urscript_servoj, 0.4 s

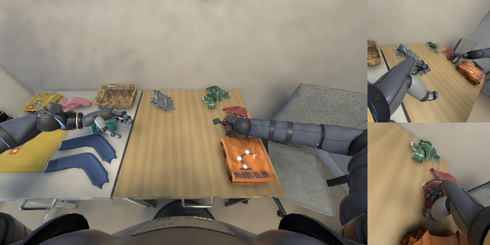R joints 69 53 -101 110 24 -66 95, 534 -245 818, 6 -1 -100, 96 -26 6, 31, tips 15 24 124, 21 70 125, 4 70 125, -13 70 122, -28 73 109. L joints 68 86 -88 113 148 -37 -16, 423 240 992, -27 -77 -58, -94 33 0, 62, tips 15 -8 124, 21 -85 125, 4 -85 125, -12 -86 122, -28 -88 109. Torso joints 703. Base. Head 0 52. Camera 124 1 1408, 62 0 -79, 0 -100 0
servoj([1.2088, 0.9228, -1.7643, 1.9174, 0.4183, -1.1505, 1.6557]) # right
rq_move(172) # right
set_thumb([0.015, 0.024, 0.124]) # right
set_index([0.021, 0.070, 0.125]) # right
set_middle([0.004, 0.070, 0.125]) # right
set_ring([-0.013, 0.070, 0.122]) # right
set_little([-0.028, 0.073, 0.109]) # right
servoj([1.1885, 1.5022, -1.5326, 1.9648, 2.5884, -0.6428, -0.2762]) # left
rq_move(90) # left
set_thumb([0.015, -0.008, 0.124]) # left
set_index([0.021, -0.085, 0.125]) # left
set_middle([0.004, -0.085, 0.125]) # left
set_ring([-0.012, -0.086, 0.122]) # left
set_little([-0.028, -0.088, 0.109]) # left
set_torso([0.703])
set_base([0.000, 0.000, 0.0000])
set_head([0.0009, 0.9085])

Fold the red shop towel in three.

servoj([1.2078, 0.9177, -1.7632, 1.8977, 0.4277, -1.1385, 1.6472]) # right
rq_move(200) # right
set_thumb([0.015, 0.030, 0.124]) # right
set_index([0.021, 0.065, 0.125]) # right
set_middle([0.004, 0.064, 0.125]) # right
set_ring([-0.013, 0.062, 0.121]) # right
set_little([-0.027, 0.065, 0.109]) # right
servoj([1.1897, 1.5001, -1.5321, 1.9629, 2.5865, -0.6436, -0.2731]) # left
rq_move(89) # left
set_middle([0.004, -0.086, 0.125]) # left
set_base([0.000, 0.000, -0.0001])
set_head([-0.0009, 0.9080])
